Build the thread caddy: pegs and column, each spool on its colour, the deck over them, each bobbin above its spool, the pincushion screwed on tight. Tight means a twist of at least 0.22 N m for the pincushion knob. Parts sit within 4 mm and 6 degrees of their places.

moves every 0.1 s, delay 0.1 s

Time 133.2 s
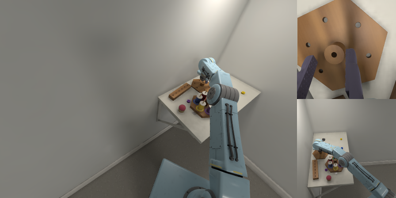C549 R613655423539591517540500408044e578595335

R499519503e505517504
R500515503e504515502
R499509502
hold
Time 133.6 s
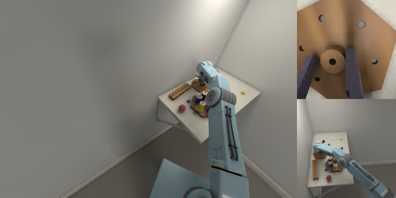C549 R613661424539591517540500409044e580601336

hold
R500499500500500500460
R500500500500500500460
R500500500500500500460
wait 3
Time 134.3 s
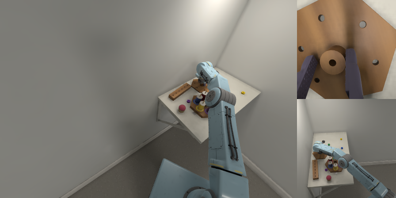C549 R613661425539591517540500409043e580601336

R500500500500500500461
hold
hold
hold
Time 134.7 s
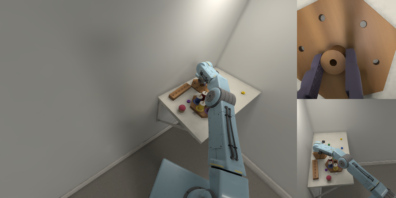C549 R613661425539591517540500409031e580601336

hold
hold
R500487500
R500472499e505490498
R500458498e508485495
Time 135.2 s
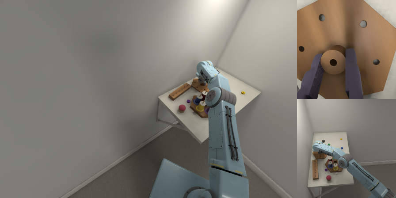C549 R613658424539591517541500409031e580601336

R500455496e509482494
R498458489e513467488
R496466481e516456481
R495469476
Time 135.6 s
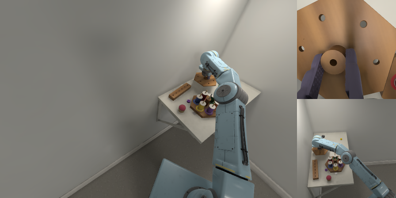C549 R612638420539590517541500409031e586585330

R493474470
R492478464
R492480459
R490482455
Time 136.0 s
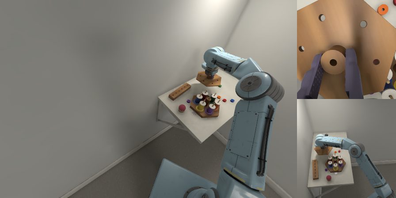C549 R609628407539590518541500409031e590569320

R489484450
R488487444
R488491443e498460457
R489496449e497469463
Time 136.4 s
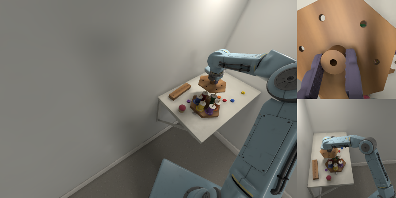C549 R604622382539590518541500409031e591544298

R491502461
R495510477
R498514490
R500511498
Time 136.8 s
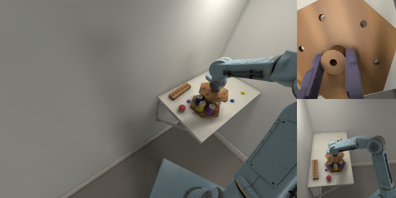C549 R601625370539591517541500409031e589539290

R499505500
R500501500
hold
hold
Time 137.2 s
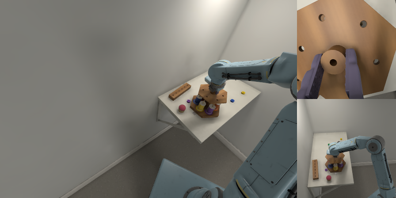C549 R601626370539591517541500409031e590539291

hold
R500500500
R500502501
R500505501
R500506501
R499505500
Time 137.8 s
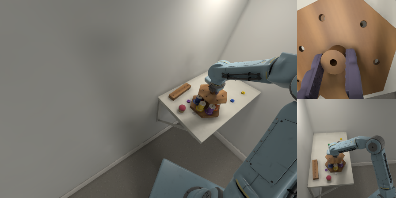C549 R601627370538591517541500409031e590539291

R499505500
R500506500
R500506500
R500505500
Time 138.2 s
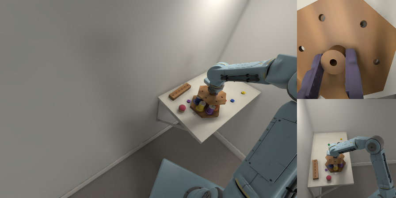C549 R601630370539591517540500409031e590541293

R500505500
R500505500
R500505500
R500505500
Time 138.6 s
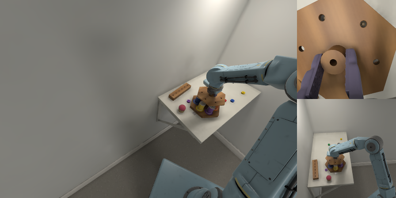C549 R601633370538591517541500409031e590541294

R500505500
R500505500
R500506500
R500506500
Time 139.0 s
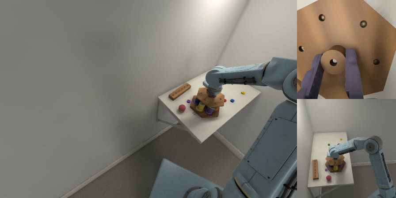C549 R601635370539591517541500409031e591542295

R500505500
R500505500
R500505500
R500505500e503504502
